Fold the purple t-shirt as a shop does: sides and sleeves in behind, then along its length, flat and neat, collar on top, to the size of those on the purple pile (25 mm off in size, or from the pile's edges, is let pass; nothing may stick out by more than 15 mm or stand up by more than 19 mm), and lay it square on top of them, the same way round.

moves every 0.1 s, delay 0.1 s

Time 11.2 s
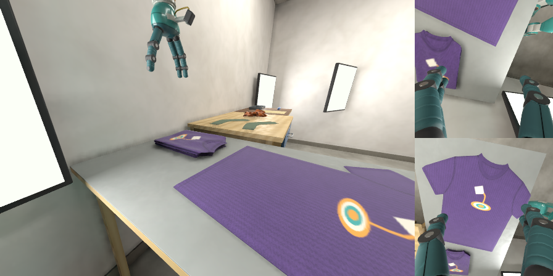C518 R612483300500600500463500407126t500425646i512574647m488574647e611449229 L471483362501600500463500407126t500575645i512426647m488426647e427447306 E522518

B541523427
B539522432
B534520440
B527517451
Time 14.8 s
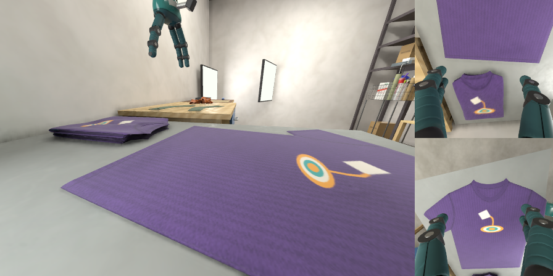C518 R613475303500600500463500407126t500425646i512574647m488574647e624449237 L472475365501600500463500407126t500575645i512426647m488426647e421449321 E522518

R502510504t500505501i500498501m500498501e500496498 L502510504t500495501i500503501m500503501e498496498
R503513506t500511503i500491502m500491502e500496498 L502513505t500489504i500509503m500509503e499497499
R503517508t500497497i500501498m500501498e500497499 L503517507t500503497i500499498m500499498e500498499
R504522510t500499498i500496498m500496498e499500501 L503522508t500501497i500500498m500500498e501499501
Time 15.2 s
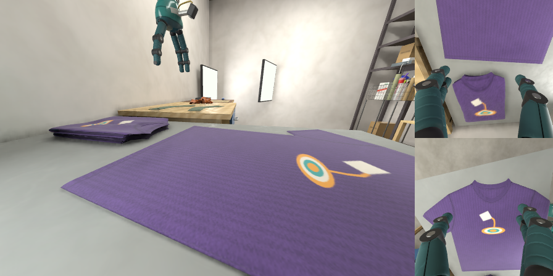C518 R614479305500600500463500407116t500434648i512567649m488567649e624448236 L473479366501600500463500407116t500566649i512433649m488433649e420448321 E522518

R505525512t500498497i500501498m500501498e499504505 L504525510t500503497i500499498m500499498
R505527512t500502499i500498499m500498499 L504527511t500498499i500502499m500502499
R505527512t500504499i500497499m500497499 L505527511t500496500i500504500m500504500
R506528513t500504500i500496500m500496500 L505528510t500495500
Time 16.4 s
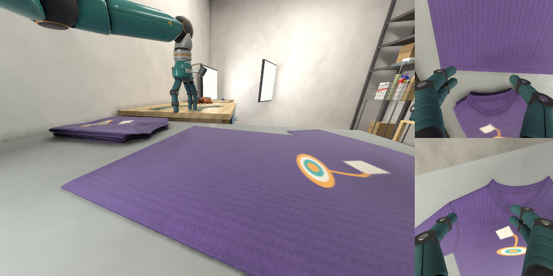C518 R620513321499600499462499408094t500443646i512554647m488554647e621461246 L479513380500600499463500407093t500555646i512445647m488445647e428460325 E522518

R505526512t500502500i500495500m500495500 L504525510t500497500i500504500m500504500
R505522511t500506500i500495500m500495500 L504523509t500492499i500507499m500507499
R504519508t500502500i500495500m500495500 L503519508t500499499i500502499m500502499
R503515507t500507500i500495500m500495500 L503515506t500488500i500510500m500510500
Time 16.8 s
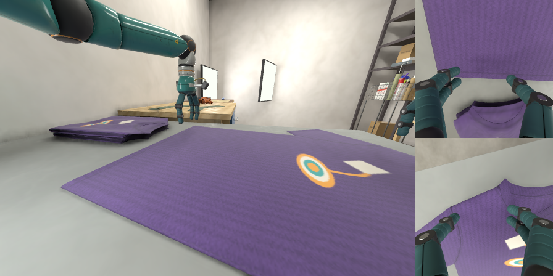C518 R622524326499600499462499408083t500448646i512548647m488548647e617466252 L481524384500600499463500407079t500548646i512452647m488452647e434466326 E522518

R502510505t500502500i500499500m500499500 L502509504t500501500i500505500m500505500
R501506503t500510500i500491500m500491500 L500506502t500499500
Rt500501500i500497500m500497500 Lt500501500
Rt500503500
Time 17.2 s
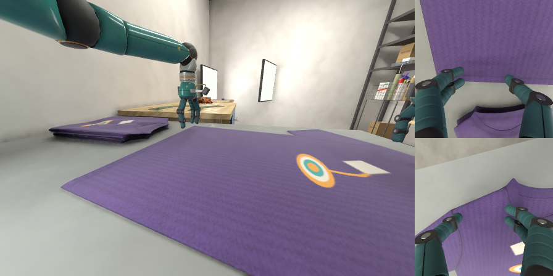C518 R623527328499600500462499408072t500454646i512543647m488543647e616468253 L481527386500600500463500407072t500546646i512457647m488457647e436468327 E522518

Rt500501500i500498500m500498500 L501500500t500492499i500507499m500507499
Rt500514499i500489499m500489499 Lt500499500i500500499m500500499
Rt500501500i500501500m500501500 Li500499500m500499500
R500501500 L500501500t500503500
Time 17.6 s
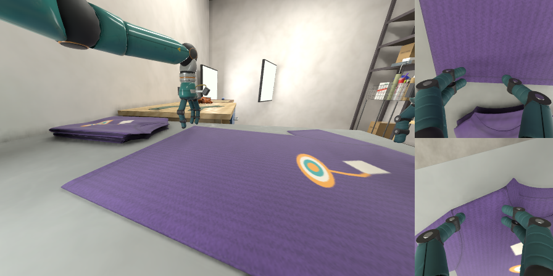C518 R623527328500600500462499408058t500462645i512536646m488536646e616468253 L481527386500600500463500407067t500543646i512459646m488459646e436468327 E522518

R500502500 L500502500
R500505500 L500505500
R500507500 L500506500
R500508500 L500507500
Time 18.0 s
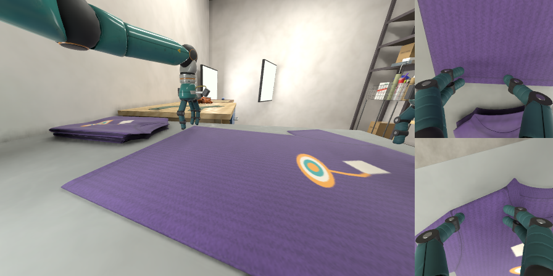C518 R623529327500600500462499408070t500456646i512542647m488542647e616469253 L481529386500600500463500407070t500544646i512457647m488457647e436469327 E522518

R500507500 L500507500
R500507500 L500508500
R500507500 L500508500
R500507500 L500508500
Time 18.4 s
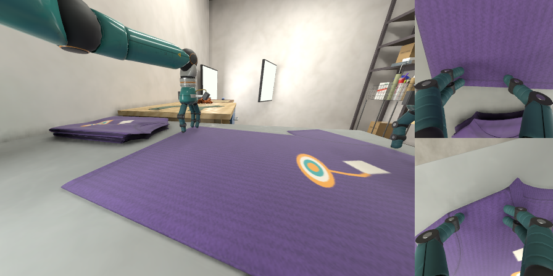C518 R623532328500600500462499408070t500456646i512543647m488543647e616470254 L481532386500600500463500407070t500544646i512457647m488457647e436470327 E522518

R500507500 L500507500
R500505500 L500505500
R500504500 L500504499500501501500
hold
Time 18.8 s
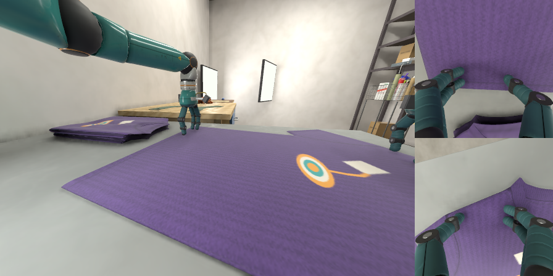C518 R623533328500600500462500408070t500456646i512543646m488543646e616471254 L481533386500600501462501407070t500544646i512457646m488457646e436471327 E522518

hold
R500504500
L499503500499500500500
hold
Lt500499500
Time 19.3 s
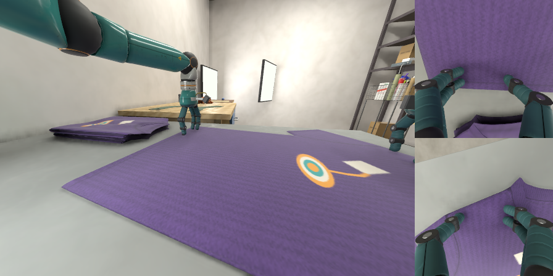C518 R623533328499600500462499408070t500456646i512542646m488543646e616471254 L481533386500600501462501407070t500544645i512457646m488457646e436471327 E522518

Rt500507499i500495500m500495500 Lt500493500i500506500m500506500
Rt500513498i500490499m500490499 Lt500485498i500511499m500511499
Rt500518498i500486499m500486499 Lt500481497i500515498m500515498
Rt500515498i500486499m500486499 L500503500t500484497i500514498m500514498
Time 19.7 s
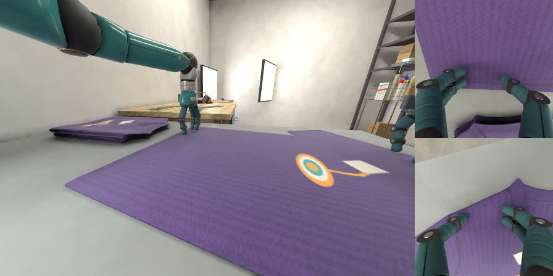C518 R623533328499600499462499408057t500464645i512538646m488538646e616471254 L481533386500600501462501407055t500536645i512463646m488463646e436471327 E522518

Rt500508499 L500503500t500491499i500510500m500509500
Rt500504500i500493500m500493500 Lm500506501
Rt500501501 Lt500500501m500503501
Rt500498501i500500501m500500501 Lt500503502i500499501m500499501
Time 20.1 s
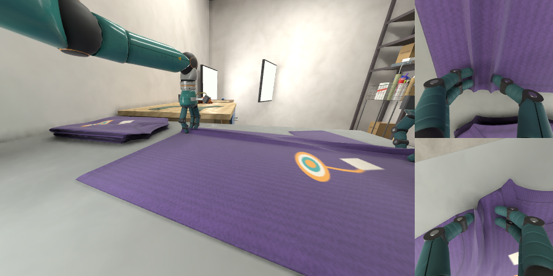C518 R623534328499600499462499408035t500475643i512527645m488527645e616471254 L481534386500600500462501407033t500524643i512474645m488474645e436471327 E522518

Rt500492501i500506501m500506501 Lt500509502i500493501m500493501
Rt500488501i500510501m500510501 Lt500512501i500490501m500489501
Rt500489501i500511501m500510501 Lt500512501i500490501m500489501
Rt500491501i500510501m500510501 Lt500510501i500491501m500490501
Rt500494501i500508501m500508501 Lt500507501i500492501m500492501
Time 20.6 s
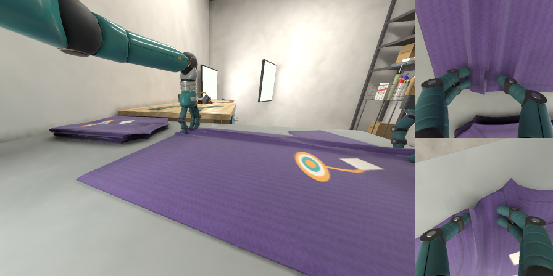C518 R623533328499600500462500408050t500465645i512532646m488532646e616471254 L481534386500600500462500408049t500534645i512468646m488468646e436471327 E522518

Rt500495501i500506501m500507501
Rt500501501i500500501m500500501 Lt500499500i500499501m500500501
Rt500509499i500493500m500493500 Lt500491499i500507500m500507500
Rt500522495i500484497m500483497 Lt500478495i500517497m500516497
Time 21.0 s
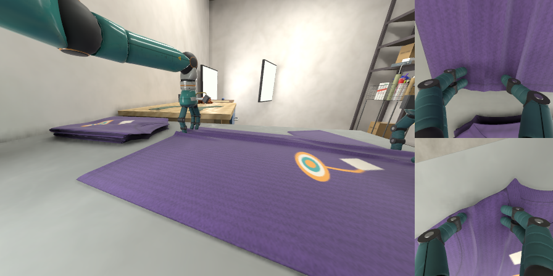C518 R623533328499600500462500408060t500461646i512537646m488537646e616471254 L481533386500600501462501408059t500539646i512463646m488463647e436471327 E522518

Rt500532490i500475494m500475494 Lt500469490i500525494m500525494
Rt500525492i500479495m500479495 Lt500475492i500521495m500521495
Rt500512497i500487498m500487498 Lt500488497i500513498m500513498
Rt500499503i500496502m500496502 Lt500501503i500503501m500503501
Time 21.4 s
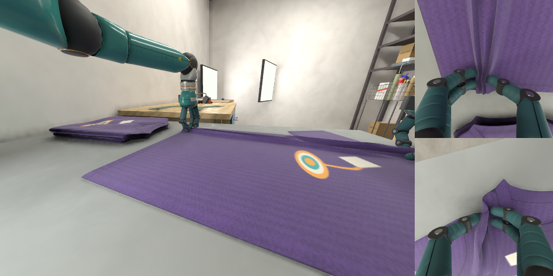C518 R623534328499600499462499408011t500489638i512516642m488517642e616471254 L481534386500600500462500408011t500512638i512484642m488484642e436471327 E522518

Rt500494505i500501503m500501503 Lt500504505i500500503m500500503
Rt500494504i500502502m500503502 Lt500505503i500498502m500498502
Rt500490503i500508502m500508502 Lt500509503i500493502m500493502
Rt500485503i500514503m500514503 Lt500514503i500487502m500487502
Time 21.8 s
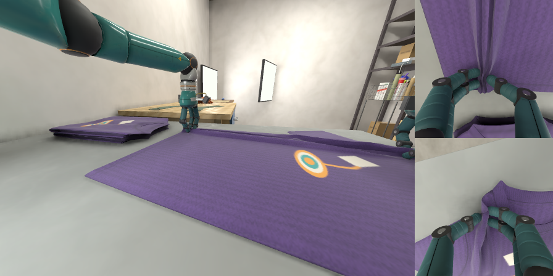C518 R623534328500600500462500408011t500486642i512513644m488513644e616471254 L481534386500600500462500408012t500515642i512486644m488486644e436471327 E522518

Rt500485503i500516503m500515503 Lt500515503i500486502m500485502
Rt500487502i500515502m500515502 Lt500513502i500486502m500486502
Rt500490501i500512501m500512501 Lt500510502i500489502m500489502
Ri500510501m500510501 Lt500508501i500491501m500492501
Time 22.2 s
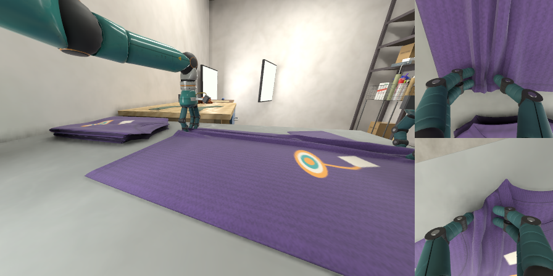C518 R623533328500600500462500408040t500470645i512527646m488527646e616471254 L481534386500600500462500408040t500529645i512473646m488472646e436471327 E522518

Ri500508501m500508501 Li500493501m500494501
Rt500504499i500499500m500498500 Lt500496499i500502500m500502500
Rt500518496i500487498m500486498 Lt500482496i500513498m500513498
Rt500531489i500476494m500476494 Lt500470490i500523494m500522494
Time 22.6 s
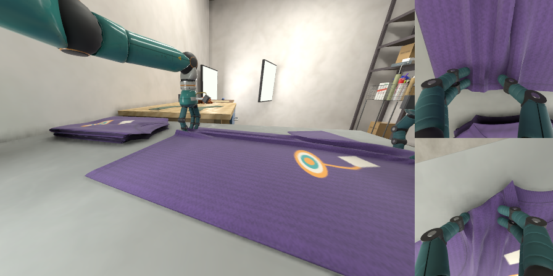C518 R623533328500600500462500408049t500466645i512532646m488532646e616471254 L481533386500600500462500408048t500534646i512468646m488468646e436471327 E522518

Rt500532486i500473492m500473492 Lt500468487i500526492m500526492
Rt500522491i500479494m500480494 Lt500478491i500520494m500520494
Rt500507500i500490499m500490499 Lt500492498i500510498m500510498
Rt500502502i500495500m500495500 Lt500497501i500505500m500505500
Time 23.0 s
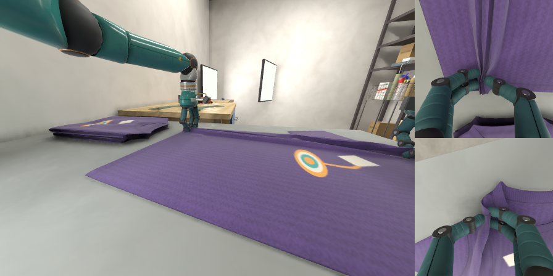C518 R623534328500600500462499408001t500494637i512511642m488511642e616471254 L481534386500600500462500407005t500509639i512487642m488487642e436471327 E522518

Rt500500502i500497500m500497500 Lt500498501i500504500m500503500
Rt500494503i500502501m500503501 Lt500504502i500498501m500498501
Rt500486505i500509503m500510503 Lt500511504i500492503m500492503
Rt500485505i500511503m500512503 Lt500513504i500490503m500490503
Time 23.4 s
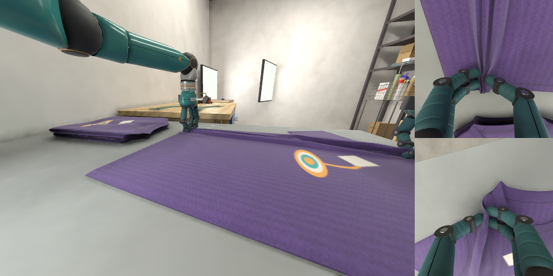C518 R623534328500600500462500408005t500490641i512512644m488511644e616471254 L481534386500600500462500408009t500512642i512486644m488486644e436471327 E522518

Rt500488503i500513503m500513503 Lt500512503i500490503m500490503
Rt500493502i500511503m500511503 Lt500510502i500491502m500492502
Rt500495501i500509502m500509502 Lt500508501m500493501
Ri500508502m500508502 Li500494501m500494501
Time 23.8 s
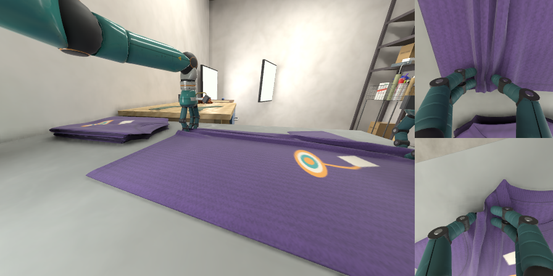C518 R623533328500600500462500408029t500476645i512522646m488522646e616471254 L481533386500600500462500407029t500525645i512478646m488478646e436471327 E522518

Rt500503499i500499500m500499500 Lt500497500i500501500m500502500
Rt500512497i500491498m500491498 Lt500485496i500510498m500511498
Rt500520492i500484495m500484495 Lt500474490i500519494m500520494
Rt500523490i500482494m500482494 Lt500471486i500523491m500523491
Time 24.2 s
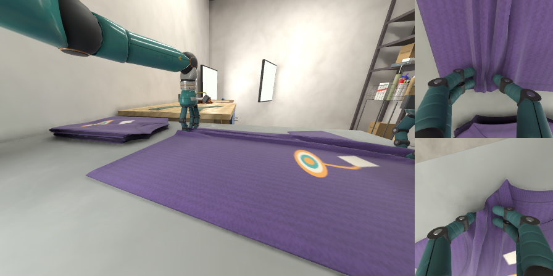C518 R623533328499600500462499408026t500479645i512522646m488522646e616471254 L481533386500600500462500407027t500523645i512478646m488479646e436471327 E522518

Rt500513495i500488497m500488497 Lt500483493i500515495m500515495
Rt500502501i500496500m500497500 Lt500492497i500508498m500508498
Rt500500502i500498501m500498501 Lt500495499i500505499m500505499
Rt500498502i500500501m500501501 Lt500498500i500503500m500502500
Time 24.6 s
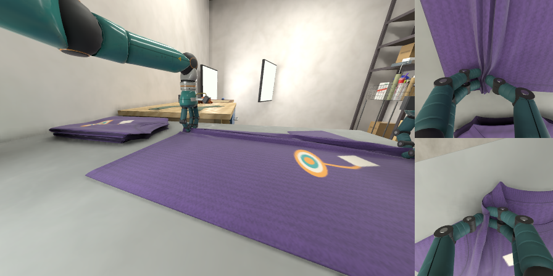C518 R623534328500600500462499408002t500492641i512511643m488511643e616471254 L481534386500600500462500408005t500511641i512488644m488488644e436471327 E522518

Rt500492504i500505503m500505503 Lt500506503i500496502m500496502
Rt500491504i500506503m500507503 Lt500502501i500499501m500500501
Rt500493503m500506503 Lt500495499i500504499m500504499
Rt500503499i500499500m500499500 Lt500486494i500510496m500511496
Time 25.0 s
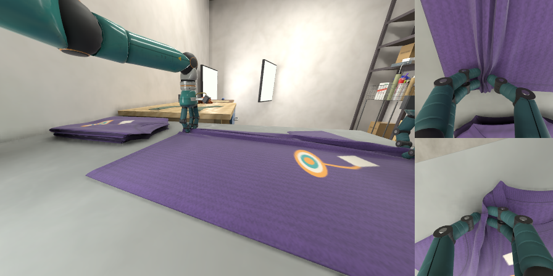C518 R623534328500600500462500408011t500485645i512513645m488513645e616471254 L481534386500600500462500408010t500514643i512487645m488487645e436471327 E522518

Rt500510496i500494498m500494498 Lt500481491i500515494m500515494
Rt500514494i500491497m500491497 Lt500484492i500513495
Rt500514494i500490496m500490496 Lt500482491i500515494m500515494
Rt500521489i500483493m500483493 Lt500476486i500520491m500520491
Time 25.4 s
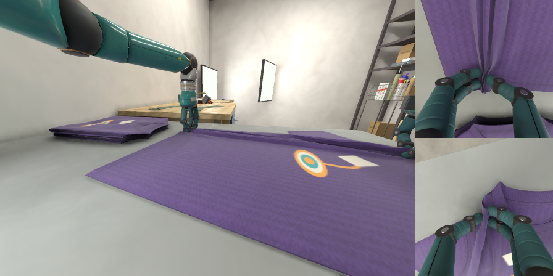C518 R623534328500600500462500408002t500491643i512510644m488510644e616471254 L481534386500600500462500408004t500510643i512489644m488489645e436471327 E522518

Rt500525485i500479490m500480490 Lt500475485i500521490m500521490
Rt500525484m500479490 Lt500474484i500521490m500522489
Rt500526484i500479490 Li500521490
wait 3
R500501500 L500501500
R500500500 L500499500
R501497500 L500496500
R501493500 L500492500
R500488500501500500500 L500488500501500500500
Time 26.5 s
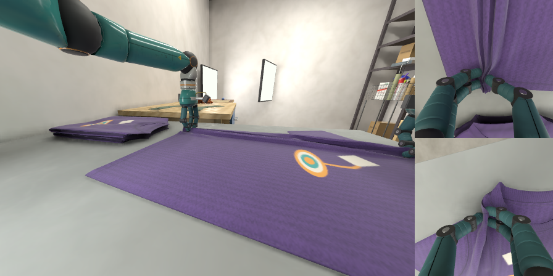C518 R623533327500600499462499408001t500492643i512509645m488510644e616471253 L481533386500600500462500408003t500510643i512489645m488490645e436471327 E522518

R500485500501500499500i500479489 L499486500
R500483500501500499500 L499483501501500499500
R500481500502500499500 L500481501502500499500
R501478500503500499500 L500477500503500499500
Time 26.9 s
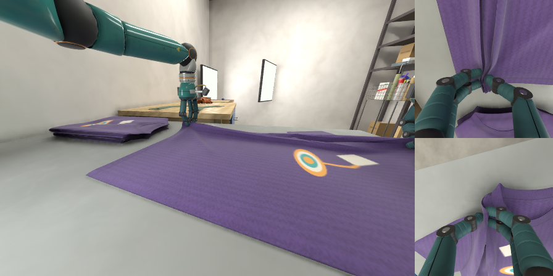C518 R623526327501600501462501408001t500492643i512509645m488510645e617468252 L481526386501600502462502408003t500510643i512489645m488490645e434468327 E522518

R501475500503500499500e504485493 L499475500503500499500i500522489
R500473499503500499500 L499473500503500499500
R500472499504500498500 L499472500504500498500
R501472499504500498500 L499472500504500498500
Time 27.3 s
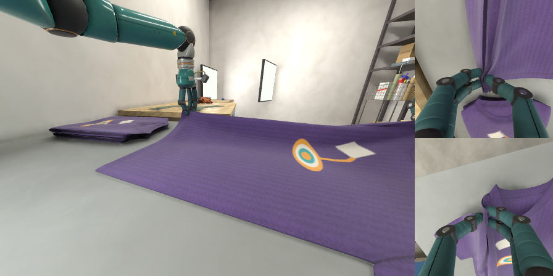C518 R623514327503600507462508408001t500492643i512509645m488509644e619461249 L481514386503600507462508408003t500510642i512490645m488490645e430462326 E522518

R501472500505500498500 L499472500505500498500
R500472500505500498500m500479489 L500472500505500498500
R500472500506500498500 L500472500506500498500
R500472500507500498500 L500472500507500497500
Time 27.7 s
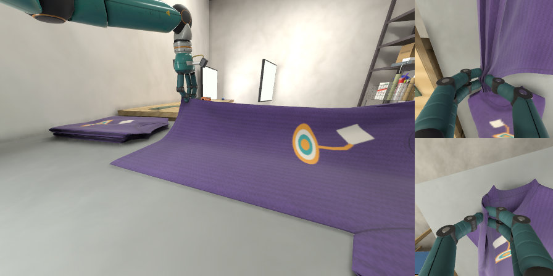C518 R623501327506599515462516409001t500492643i512509645m488509644e621456245 L481501386506599515462516409003t500509642i512489645m488490645e426456324 E522518

R500473500508500497500 L500473500508500496500
R500472502509500496500 L501471502509500496500
R501472502510500496500e506488486 L501472502510500496500
R501472502511500496500e505487485 L501473502511500495500
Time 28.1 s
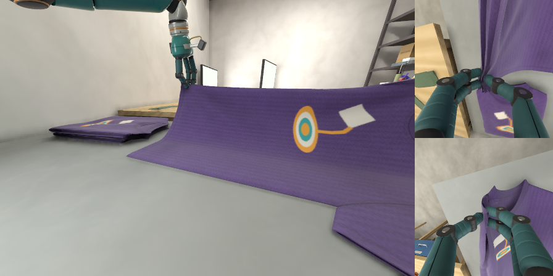C518 R624491328511596526463528411001t500492643i512509645m488509644e623453241 L481491386510596526463528411003t500509642i512489645m488489645e422453323 E522518

R501472503512500495500 L501472502511500495500
R501473503512500495500t500526483 L501472503511500495500
R502473503512500495500 L501473504512500495500e486490492
R502473504512500495500m500479490 L501474504512500495500m500523488
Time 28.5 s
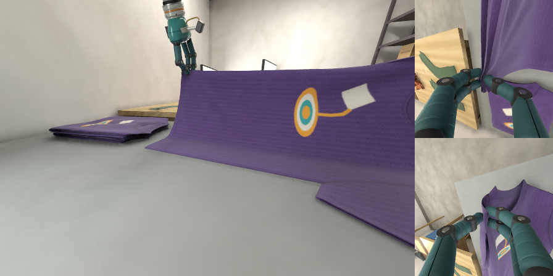C518 R624479329517589542466545418000t500491643i512509644m488509644e625449235 L482479388517589542466545417002t500508642i512489645m488489645e416450320 E522518

R501473504512500495500 L502473504512500495500
R502474504511500496500 L502474505511500495500t500476486
R502474505510500496500 L502474505510500496500
R503475506510500496500 L502474505510500496500
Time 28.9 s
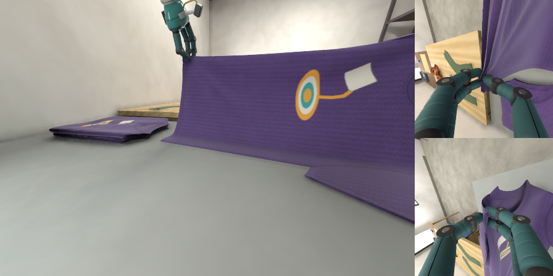C518 R625468331523580556469561427000t500491643i512509644m488509644e626447230 L482467390523579557470561427002t500507641i512489646m488489646e412447317 E522518

R502475506510500496500 L502474506510500496500
R503475507510500496500 L502475507510500496500m500524488
R503475508510500496500 L503475508510500496500
R504475509510500496500 L504476509509500496500i500524488
